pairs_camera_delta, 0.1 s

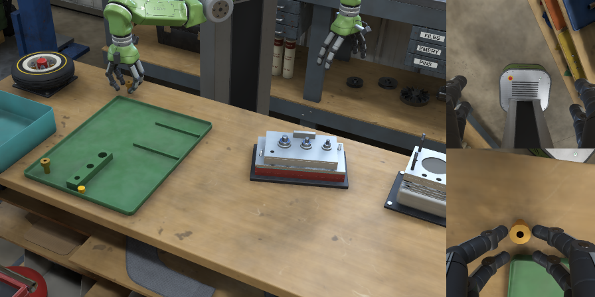R -307 -202 1848, -2 80 60, 95 21 -25, 28, tips 19 -23 147, 18 22 147, -18 23 147, -18 -22 147. L 371 -283 1819, -2 80 60, -84 31 -44, 126, tips 18 74 147, 18 -74 147, -18 -74 147, -18 74 147. Base. Camera 984, 2 -80 -60

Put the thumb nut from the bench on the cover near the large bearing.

R: position x=+0 y=+0 z=+0 rotation rx=+0.0 ry=-0.1 rz=+0.0 grip=-12 thumb thumb_x=+0 thumb_y=+6 thumb_z=+0 index index_x=+0 index_y=-6 index_z=+0 middle middle_x=+0 middle_y=-6 middle_z=+0 ring ring_x=+0 ring_y=+5 ring_z=+0 | L: position x=+0 y=+0 z=+0 | base forward=+0 left=+0 turn_left=+0.0
